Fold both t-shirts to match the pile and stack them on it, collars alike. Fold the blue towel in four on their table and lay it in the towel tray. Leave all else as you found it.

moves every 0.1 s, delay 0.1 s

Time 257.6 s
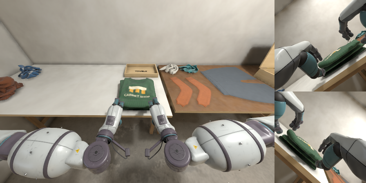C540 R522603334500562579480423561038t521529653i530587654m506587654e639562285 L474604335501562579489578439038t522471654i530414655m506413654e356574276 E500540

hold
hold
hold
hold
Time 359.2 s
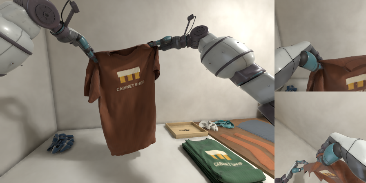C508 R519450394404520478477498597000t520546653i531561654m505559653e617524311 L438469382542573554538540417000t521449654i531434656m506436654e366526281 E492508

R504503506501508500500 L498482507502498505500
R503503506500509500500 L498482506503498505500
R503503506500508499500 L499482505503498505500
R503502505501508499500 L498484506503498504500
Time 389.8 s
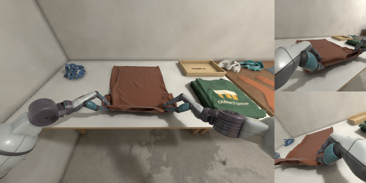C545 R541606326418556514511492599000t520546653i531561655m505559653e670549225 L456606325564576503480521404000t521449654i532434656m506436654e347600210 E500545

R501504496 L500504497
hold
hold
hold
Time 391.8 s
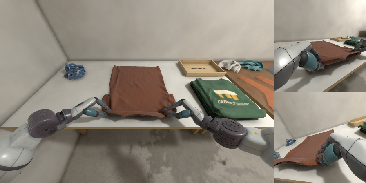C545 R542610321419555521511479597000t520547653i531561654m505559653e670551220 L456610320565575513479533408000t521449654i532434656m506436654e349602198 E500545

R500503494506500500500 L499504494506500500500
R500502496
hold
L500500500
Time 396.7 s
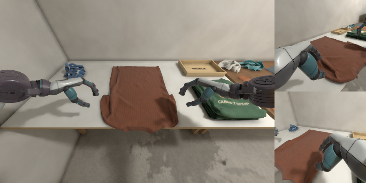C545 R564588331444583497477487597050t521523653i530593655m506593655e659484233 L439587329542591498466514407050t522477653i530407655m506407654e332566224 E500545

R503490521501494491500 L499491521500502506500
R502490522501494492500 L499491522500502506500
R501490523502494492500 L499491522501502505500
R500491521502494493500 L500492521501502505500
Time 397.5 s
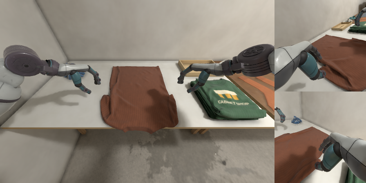C545 R566581346463593492459491591050t521523653i530593655m506593655e644466249 L438581345529596497459509409050t522477653i530407655m506407654e340576246 E500545

R500498506501499498500 L499499506500500502500
hold
hold
L500499500
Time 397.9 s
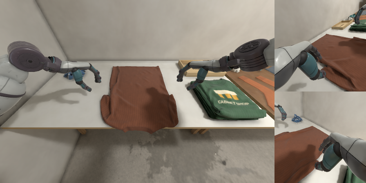C545 R566580349466594493457491590050t521523653i530593655m506593655e642465251 L438580348527596496459508409050t522477653i530407655m506407654e341576249 E500545

hold
B501500500
B509500500
B524500501
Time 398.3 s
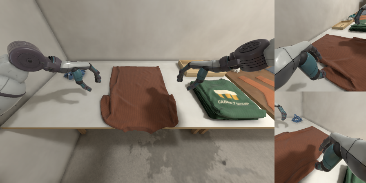C545 R566580349466594493458491590050t521523653i530593655m506593655e642465252 L438580348527596497459508409050t522477653i530407655m506407654e341576250 E500545

L500502503500500500500 B540500502
B551500502
B553500502
B547500501
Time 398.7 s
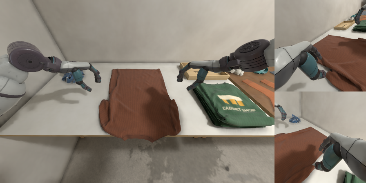C545 R566580349466594493458491590050t521523653i530593655m506593655e642465253 L438580348527596497459509409050t522477653i530407655m506407654e341576251 E500545

B533499501
B515499501
hold
hold
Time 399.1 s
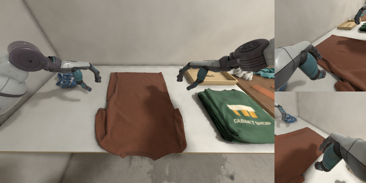C546 R566581348466594492457492590050t521523653i530593655m506593655e642465249 L438581347527596496459508409050t522477653i530407655m506407654e341576247 E500545

hold
L500501501
R500502503
hold
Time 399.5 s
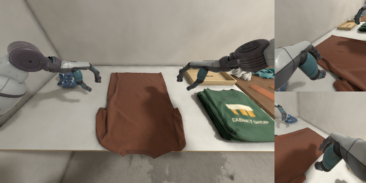C545 R566580349466594493458491590050t521523653i530593655m506593655e643465251 L438580348527596497459509409050t522477653i530407655m506407654e341576249 E500545

hold
hold
hold
hold
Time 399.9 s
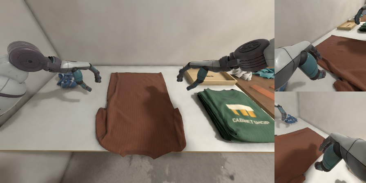C545 R566580349466594493458491590050t521523653i530593655m506593655e642465251 L438580348527596497459509409050t522477653i530407655m506407654e341576249 E500545

Rt500499500i500501500m500501500 L502500502t500503500i500497500m500497500
R500500499500499500500 L504500503
R500500498500498499500 L508500506500499501500
R500500497501497499500 L512500510500499502500
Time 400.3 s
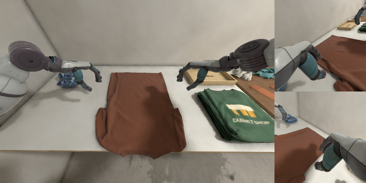C545 R566580348466594493457491590052t521522653i530594655m506594655e642465251 L439580349527596497459508409055t522479653i530404655m506404654e343577251 E500545

R500500496501496499500 L517500514501499502500
R500500495501495499500 L521499517501498503500
R499500494501495498500 L526500520501498503500
R499500492501494497500 L530500523501498503500
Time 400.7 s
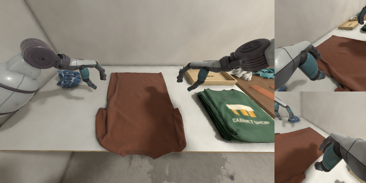C545 R566580347468594492452491587052t521522653i530594655m506594655e643466250 L445580354524597498460508409056t522480653i530404655m506404654e348580259 E500545

R499501490502493497500 L533500526501497504500
R499501489502492497500 L536499527501497505500
R500501488502492498500 L537499527502497505500
R500501488501492498500 L537499527502497504500
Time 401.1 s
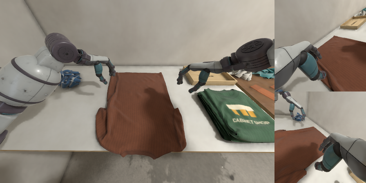C545 R566581342474596492442491581052t521522653i530594655m506594655e643465248 L460580365518598499464506407056t522480653i530404655m506404654e364584280 E500545

R498501487501492497500 L537500527502497504500
R498501487502492497500 L537500527502497504500
R498502486502491497500 L537500526502497504500
R499502485501491497500 L537500526502497505500
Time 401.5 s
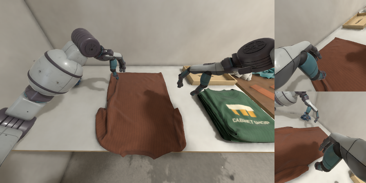C545 R565581337478597491433492574052t521522653i530594655m506594655e644465246 L474580377513599501467506406056t522480653i530404655m506404654e380584295 E500545

R498502485501492497500 L538500525502497505500
R497502484501492498500 L538500525502497504500
R497503484502492497500 L538500525502497504500e538490526
R498502484502492497500 L538500525502497504500e538488525
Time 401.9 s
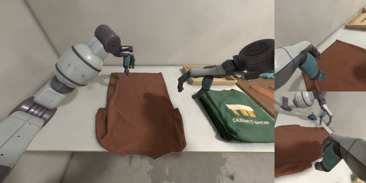C545 R565582330484598491424493565052t521522653i530594655m506594655e644464244 L490580387507600503471505404056t522480653i530404655m506404654e396581307 E500545

R498502483502491497500 L538500525502497504500
R498503482502490498500 L538502524501496503500
R496504481502489498500e508508493 L538503524501496501500
R495505480502488499500e509510494 L539505523501496500500
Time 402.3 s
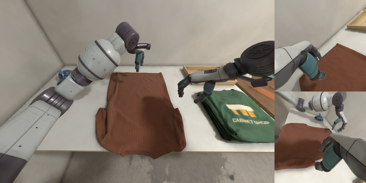C545 R564583323489599492416495554052t521522653i530594655m506594655e646465241 L505581398501600504476504403056t522480653i530404655m506404654e413577316 E500545

R494506479502488499500e507508495 L539506523500497500500
R494506478502489499500e506506495 L538508522500497500500
R493508477502489499500 L538511521501497500500
R492509477502488499500 L537511521501496500500
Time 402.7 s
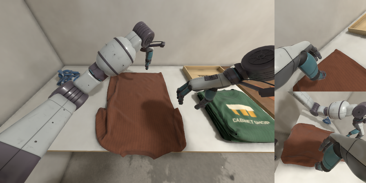C545 R561586315492599494408495539052t521522653i530594655m506594655e648468239 L521583407500600503480503402056t522480653i530404655m506404654e430574321 E500545

R492511476502488498500 L538514521500496500500
R492512477503488498500 L537516521500496499500e538493505
R491514477503488499500 L535519521501496499500
R491516478502487499500 L533520520501496500500
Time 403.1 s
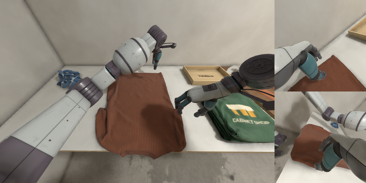C545 R558591305495600497403496522052t521522653i530594655m506594655e649469240 L537589415500600502486502401056t522480653i530404655m506404654e447571323 E500545

R493518483502487499500 L529523517501496500500
R494520487502488499500 L523523515501496500500e525494500
R495522492502492499500 L515526511e511492502
R496523495 L509526508e502491502
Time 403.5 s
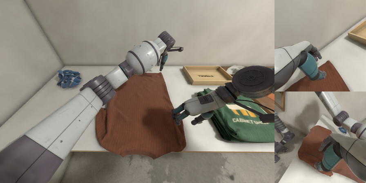C545 R555598298497600500400497505052t521522653i530594655m506594655e649473247 L548598422499600502491502400056t522480653i530404655m506404654e458568324 E500545

R498521497 L504524504e498495502
R499518498 L502518503e498499500
R500513499 L501514502500500499500e499503499
R500508500 L501509501
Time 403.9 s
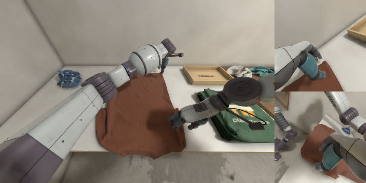C545 R554607297498600500400498504052t521522653i530594655m506594655e649476252 L550607424499600503491503400056t522480653i530404655m506404654e459567324 E500545

hold
hold
hold
hold
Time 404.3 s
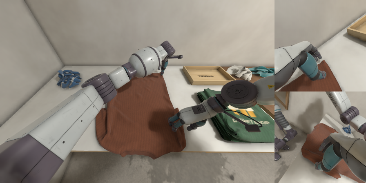C545 R555608297497600500400497504052t521522653i530594655m506594655e649477253 L550608424500600503491503400056t522480653i530404655m506404654e459567324 E500545

E500501
E500514
E500532
E500543
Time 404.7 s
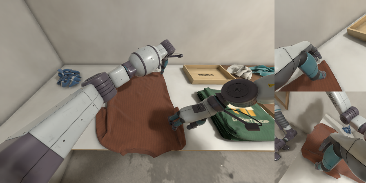C548 R554607298497600500400497504052t521522653i530594655m506594655e649476254 L550607425500600503491503400056t522480653i530404655m506404654e459566325 E500548

E500537
hold
hold
hold
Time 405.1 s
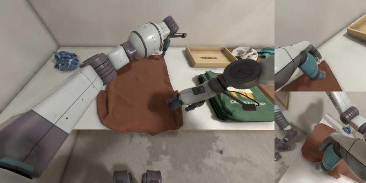C555 R555605300497600500400497504052t521522653i530594655m506594655e649474256 L550605427500600503491503400056t522480653i530404655m506404654e459564327 E500555

hold
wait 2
R500503500 L501503499
R501507499500500501500 L501506497
R502509499500500502500 L501510496
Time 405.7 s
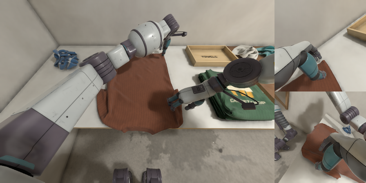C555 R555606300497600500400497504052t521522653i530594655m506594655e650475257 L551606427500600503491503400056t522480653i530404655m506404654e459564327 E500555

R502510498500500502500 L501511496
R502510498500500502500 L502510495
R501508499 L501508496
R501504500500500501500 L500505498
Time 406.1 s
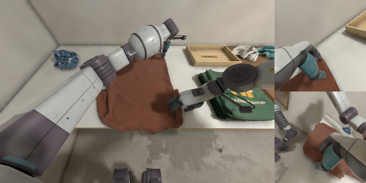C555 R555610300494600500400494504052t521522653i530594655m506594655e652480256 L551610425500600503491503400056t522480653i530404655m506404654e458567326 E500555

hold
hold
hold
R500503500 L500502500
R500505500 L500505500
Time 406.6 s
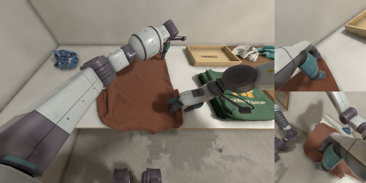C555 R555610300494600500400494504052t521522653i530594655m506594655e653481256 L551610425500600503491503400056t522480653i530404655m506404654e458568326 E500555

R500507500 L500507500
R500508500 L500508500
R500508500 L500507500
R500506500 L500506500
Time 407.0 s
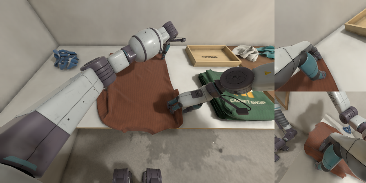C555 R555613300494600500400494504052t521522653i530594655m506594655e653482258 L551612425500600503491503400056t522480653i530404655m506404654e458569325 E500555

R500506500 L500504500
Lt500501500
hold
hold
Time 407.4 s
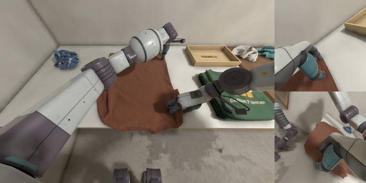C555 R555613300495600500400495504052t521522653i530594655m506594654e652481260 L551613425500600503491503400055t522479653i530404655m506404654e459569326 E500555

R500505501t501503500i500497500m500497500 L500504500t500496500i500504500m500503500
R499505501t500505500i500495500m500495500 L500504499i500505500m500505500
L500504498t500496500i500505500
R498505501i500495500m500495500 L499504498t500496500i500505500m500505500
